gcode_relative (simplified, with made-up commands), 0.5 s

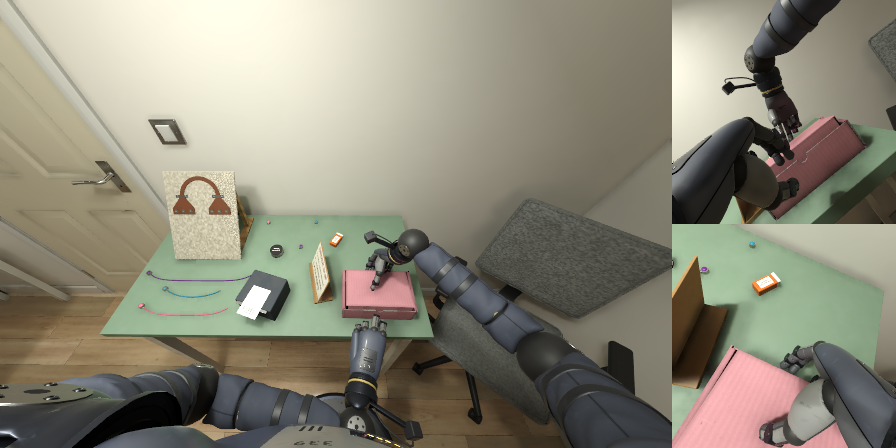R 507 -53 72, -41 26 -87, 91 11 -40, 74, tips 16 2 124, 23 92 126, 6 92 125, -9 41 64, -21 39 58. L 335 -66 92, 64 -9 -76, -75 10 -65, 22, tips 15 -28 124, 24 -65 126, 6 -66 125, -10 -40 66, -21 -39 59. Base. Head 8 47. Camera 129 10 714, 68 9 -73, 14 -99 0

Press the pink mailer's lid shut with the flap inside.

T1 G91 G1 X-1.4 Y-0.4 Z-6.5 A1.4 B-9.6 C-0.6 S76.4
T1 M100 (thumb) -0.9 -1.9 0.0
T1 M100 (middle) 0.1 1.4 -0.1
T1 M100 (ring) -0.5 -0.1 1.5
T1 M100 (little) 0.0 0.1 1.4
T2 G91 G1 X-10.3 Y99.6 Z0.1 A-0.6 B-4.9 C-0.5 S25.8
